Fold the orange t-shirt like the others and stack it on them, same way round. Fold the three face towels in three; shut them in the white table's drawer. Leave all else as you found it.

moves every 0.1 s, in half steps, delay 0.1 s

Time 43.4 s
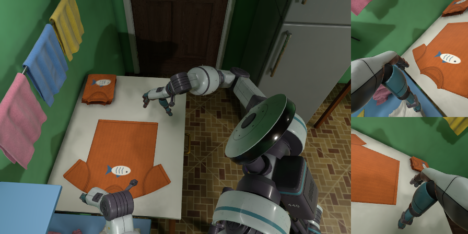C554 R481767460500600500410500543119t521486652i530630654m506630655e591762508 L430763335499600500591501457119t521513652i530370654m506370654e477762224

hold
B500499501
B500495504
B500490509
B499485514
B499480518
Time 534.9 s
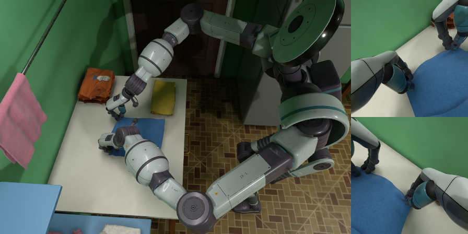C554 R428788460499600495400499495000t520545654i529559654m506560655e527691545 L425788415500600506597501477007t522456654i530429655m506428655e518714313

Lt500493499i500507499
Lt500493499i500507499m500505500
Lt500498499m500504500
Li500501499m500505500
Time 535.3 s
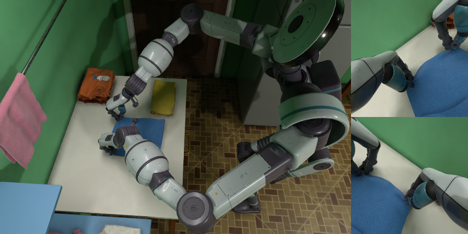C554 R428788460499600495400499495000t520545654i529559654m506560655e527691545 L425788415500600506597501477000t522454654i530434655m506434655e518714313

Lm500506500
Lt500486496i500508497m500502498
Lt502476492i499515494m501504496
Lt503468488i499521492m501506495
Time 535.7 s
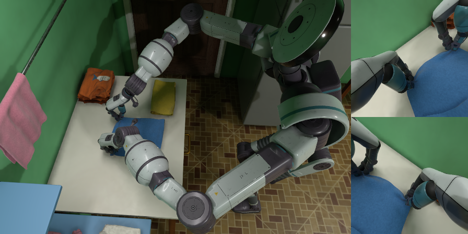C554 R428788460499600495400499495000t520545654i529559654m506560655e527691545 L424788415500600506597502477000t522455654i530435655m506437655e518714313

hold
hold
hold
hold
hold
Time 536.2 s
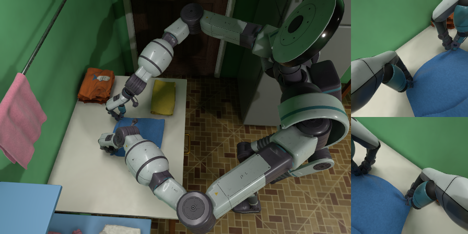C554 R428788460499600495400499495000t520545654i529559654m506560655e527691545 L425788415500600506597501477000t520453654i525436655m506436653e518714313

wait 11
R500496500 L499502498
R502492499 L501494498
R504484499501500502500 L501482498499498502500
R506480498501500504500e503484505 L502470499
R508472500501500504500 L504462499499500504500
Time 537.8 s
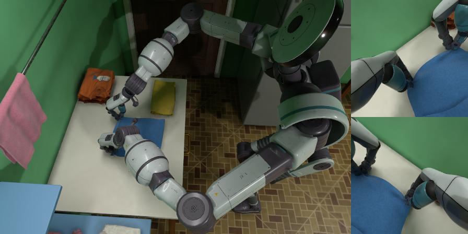C554 R428786460499600495400499495000t520545654i529559654m506560655e527690546 L425786414499600505597502478000t520453654i525436655m506436654e518714312

R512468499501500504500 L506460498499500504500
R516470500500500506500 L512462499500500506500
R518468497500500506500 L515462500502500506500
R520468499502500506500 L520466499502500506500
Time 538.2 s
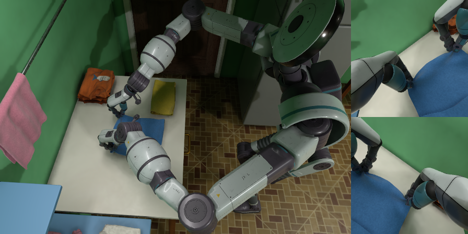C554 R430780460495600495400495495000t520545654i529559654m506560655e529687548 L426778414496600505597505478000t520453654i525436655m506436654e519711310

R524468498502498506500 L522470498502500506500e507484481
R524470498500500506500e513484517 L524476496500500506500
R522474498500500506500 L522478496500500506500
R518480497 L518482499
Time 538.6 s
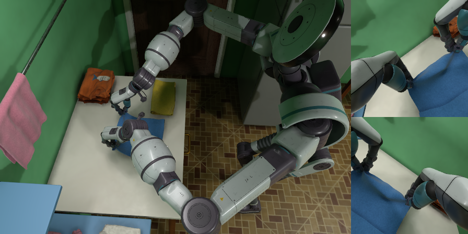C554 R435773459490599496401490494000t520545654i529559654m506560655e532685553 L430772414491599506597510478000t520453654i525435655m506436654e521708306

R514488498501500502500 L515490500501500502500
R508492498 L506496500
L502500499
hold
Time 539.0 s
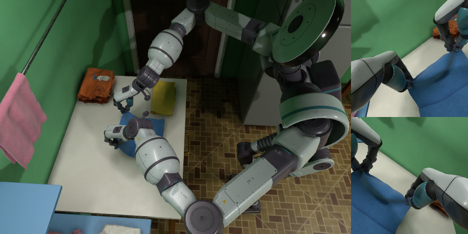C554 R438770459488599496401488495000t520545654i529559654m506560655e534683554 L433769414488599506597513478000t520453654i525435655m506436654e523708304

hold
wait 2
R504496501501500502500 L506494498
R513490501 L512490497501500502500
R520484499501500504500 L518484497501500504500
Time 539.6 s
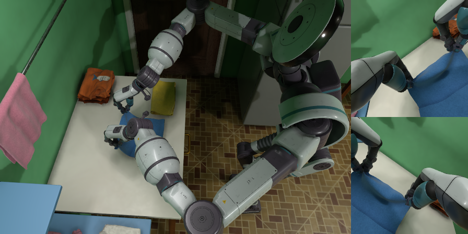C554 R438769459487599496401487495000t520545654i529559654m506560655e534683555 L434768413488599506597513478000t520453654i525435655m506436654e523708303

R527482499502500506500 L524484496499500504500
R531482498502500506500 L530482494500500506500
R534484497500498506500e514492515 L531482494500500506500
R537486498500500506500 L534484495502500506500
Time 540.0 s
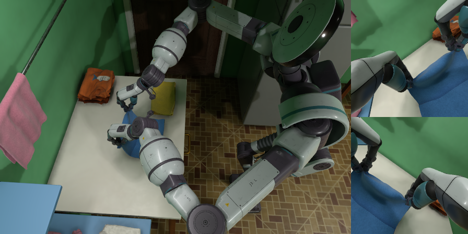C554 R444765459483599496402483494000t520545654i529559654m506560655e537682559 L439765412484599506596517478000t520453654i525435655m506436654e526707299

R537488498502500508500 L534486495502500508500
R538494496502500508500 L538492494500500508500
R538496496502500508500 L538494494500500508500
R541500497500500508500 L536498497500500508500e517502479
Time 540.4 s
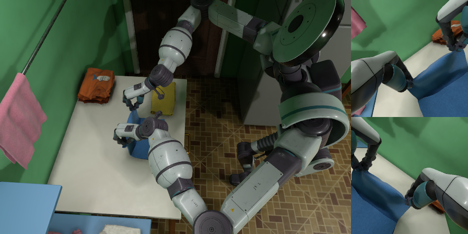C554 R451763458477597497403477494000t520545654i529559654m506560655e541684562 L446762411478597507595523478000t520453654i525435655m506436654e530709294

R541502497501498510500e514510515 L536502497500500508500e516504481
R539508498501500510500e511512511 L537506498501500510500e518510483
R538510496501500510500 L536510497501500510500
R538516496503500510500 L536512497501500510500
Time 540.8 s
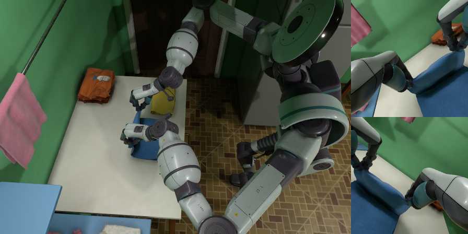C554 R458763458471596497404471494000t520545654i529559654m506560655e543685565 L453762411473596508593528479000t520453654i525435655m506436654e533710292

R538518496503500510500 L534516497501500510500
R536518497501500510500 L534516497501502510500
R534520497501500510500e508524506 L532518498501500510500
R534524497501500512500e505524503 L532522498501500512500
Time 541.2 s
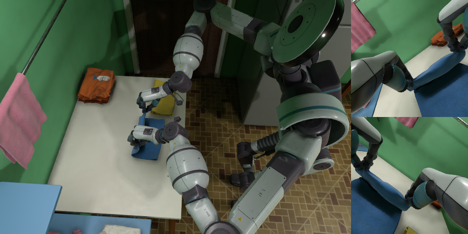C554 R466766457464593498407464494000t520545654i529559654m506560655e545691566 L460764410465593508591536478000t520453654i525435655m506436654e537714289

R532526498501500512500 L531524498501500512500
R531530498503500512500 L528528497501500512500e517520493
R528530497501500512500 L526528497501500512500
R526534497501500512500 L524530498501500512500
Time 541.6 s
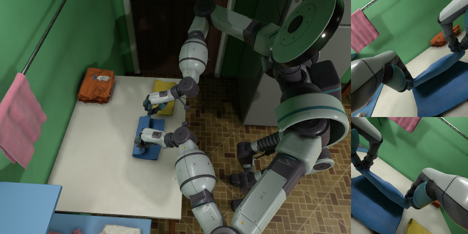C554 R473770457456590498410456493000t520545654i529559654m506560655e546697567 L466769409457590509587544479000t520453654i525435655m506435654e541718287

R524536498501500512500 L524532498501500510500
R522534498503500512500e501534496 L522530498499500511500
R522534498501500510500e500530494 L520530499499500513500
R520534499501500510500e502532493 L518530499501500510500
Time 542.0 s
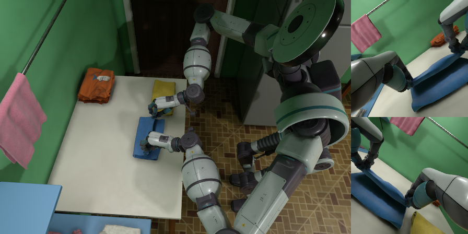C554 R478777456449586499414449493000t520545654i529559654m506560655e547705567 L470775409450586509584551479000t520453654i525435655m506435654e545724286

R516532500501500510500e502530493 L514528498503500510500
R512526499502500508500e501524496 L512524499
R508522500501500504500 L510518499499500504500
R504510499501500502500 L504508499499500504500
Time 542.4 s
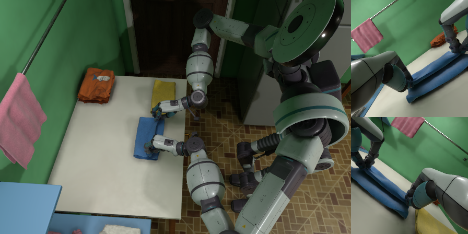C554 R481784456443582500418443493000t520545654i529559654m506560655e548712565 L474781409445583510580556479000t520452653i525435655m506435654e548729286

hold
R500500500
hold
Ri500488495 L500500500
R500500500499500498500t503522492i500496498m500498497 L500498500499500498500t504481493i504513495m500502498
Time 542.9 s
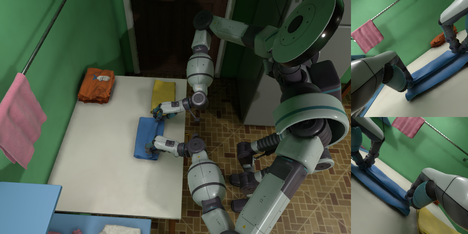C554 R482785456443582500418443492000t520545654i529559654m506560655e548712565 L474782409443582510579558479000t520452653i525435655m506435654e548730286

R500498500499500496500t502504497i500509500m500512500 L500498500500500494500t502498498i503496499m500492500
R500494500498500492500t501490500i501520503m500517500 L498496501500500492500t501513500i502486500m500487500
R498494499499500490500t501486500i500522501m500517500 L499494502499500490500t500517501i501484501m500485501
R498492499499500488500t500487501m500511500 L499490502499500488500t500513501i501487500m500490501
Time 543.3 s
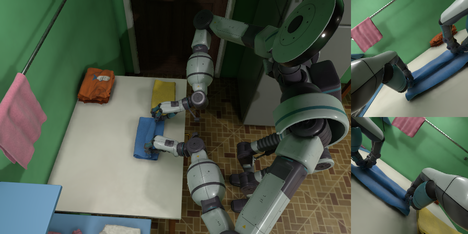C554 R482784456446584499416446493008t521544653i530570655m506574654e548710566 L474781409447584510582554479009t522456653i529429654m506425654e547728286

R498490499498500486500t500495500i500507500m500504500 L498488501498500486500i501494500m500496500
R496486501498502486500e495472503 L498486501498500486500e485474500
R496482501498502486500e494470502 L496484501500500485500
R496482501499500488500e497470503 L494484502498500486500
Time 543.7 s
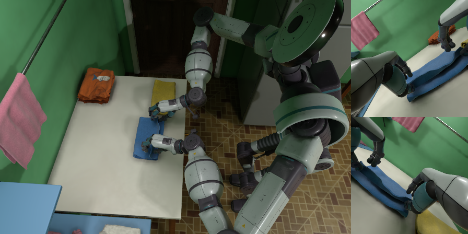C554 R481782456453588499412453494025t521535653i530581655m506581654e547707566 L474779409454588509586547479025t522465653i530420655m506419654e545725286

R496482499499500488500 L494482500499500488500
R496484501499500490500 L496484501499500490500
R496486499500500492500 L496488499500500492500
L498492501
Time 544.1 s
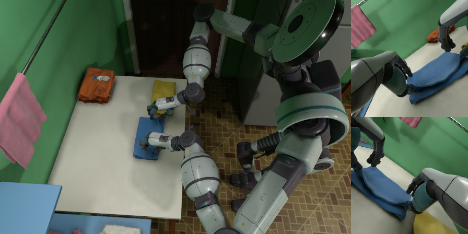C554 R481779456460592498408460494025t522535653i530581655m506581654e547702567 L473776409462592509589539479026t522465653i530420655m506419654e543721286

hold
hold
hold
hold
R495492503498498507500t500497500i500503500m500503500 L497492505502500506500t500504500i500496500m500496500
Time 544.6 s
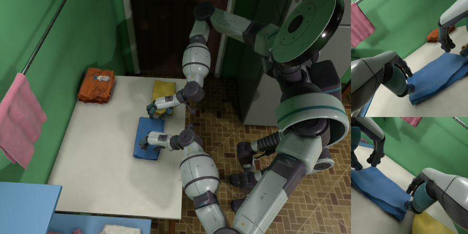C554 R480778456462593498408462494025t522535653i530581655m506581654e547701567 L473775409464593509590537479026t522465653i530420655m506419654e543720286

R489482505495498514500t500493500i500507500m500507500 L494482510506500513500t500507500i500492500m500493500
R484474509493498520500t500490500i500509500m500510500 L490472515510502520500t500510500i500490500m500490500
R480468510492498525500t500489500i500511500m500511500 L486466518511502526500t500511500i500489500m500489500
R474464511492498531500t500489500i500511500m500511500e523510517 L482462519512502530500t500511500i500489500m500489500e503518503
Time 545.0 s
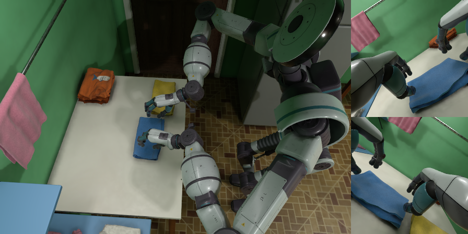C554 R477773457450587494414450495045t521526653i530591655m506591654e551703570 L471770412452587514584550480046t521475653i530409655m506408654e544722286

R470460510493496535500t500491500i500509500m500508500e518510514 L478458520513502532500t500508500i500492500e503518505
R467460509495496536500m500505500e515514508 L475458515511502534500e503520505
R467460509499498535500e509518504 L474458511508502537500e505520505
R469460506502500537500e501518498 L471458508506502538500
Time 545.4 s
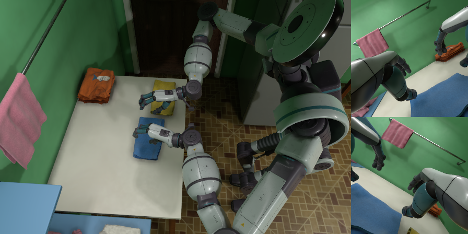C554 R469763459431572490428430495062t521517653i530599655m506599655e553705572 L465760416433572521570570483061t521483653i530401655m506401654e544726287

R466460505502500537500e496516493 L468458504503500536500
R467462501502500537500e491516490 L468462502503500536500
R466462503503500536500e491516488 L464460503503500536500
R466462503503500536500e491516488 L464462503503500536500
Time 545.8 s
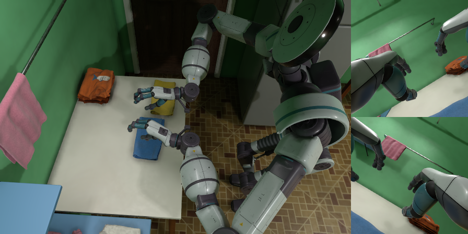C554 R463755459417554491446416494062t521517653i530599655m506599655e553707571 L459751417419555522552584485061t521483653i530401655m506401654e544728288

R462460504503500536500e486512485 L462462504504500538500
R457458503504500538500e483512482 L458460505504500538500
R453456502504500538500e480508480 L453458504503500536500
R453458504503500534500e478504479 L451458503503500534500
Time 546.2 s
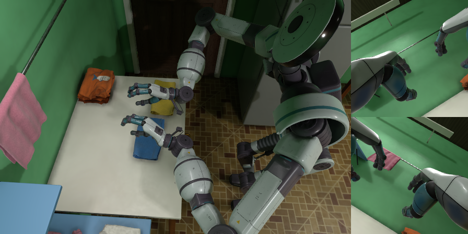C554 R454745460405531492470405492062t521517653i530599655m506599655e550710568 L450742417408531523529595487061t521483653i530401655m506401654e543732292

R455462504502500531500e478504479 L453462504502500532500
R464468503502500524500e483504482 L462468504503500526500
R472474503501500520500e486502485 L472476503503500518500
R486486502 L486488502501500510500
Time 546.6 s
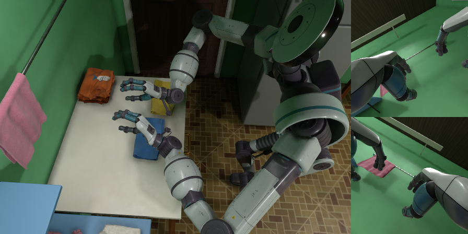C554 R445736461401510492491401490062t521517653i530599655m506599655e545710563 L441733418403510524508599489061t521483653i530401655m506401654e538733297

hold
R500498500
hold
hold
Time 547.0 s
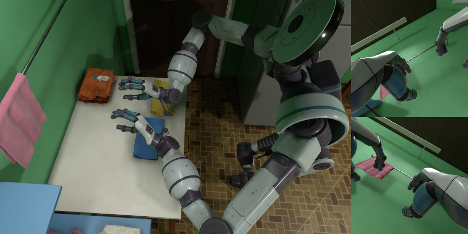C554 R444736461401509492492401490062t521517653i530599655m506599655e545710563 L440732418403508523506599489061t521483653i530401655m506401654e538733298

B500502500
B500506500
B500511500
B500516500
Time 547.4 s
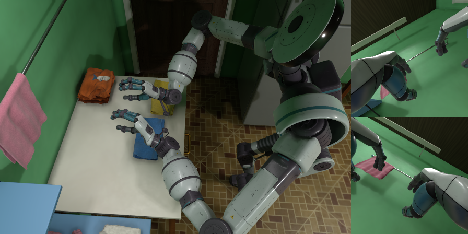C554 R444736460401509492492401490062t521517653i530599655m506599655e545710562 L440732417403508523506599489061t521483653i530401655m506401654e538733297

B500520500
B500524500
B500528500
B500531500
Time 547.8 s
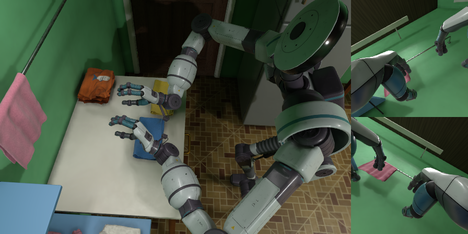C554 R443736449401509492492401490062t521517653i530599655m506599655e544710551 L439732407403508523506599489061t521483653i530401655m506401654e537733286

B500534500
B500536500
B500537500
B500538500
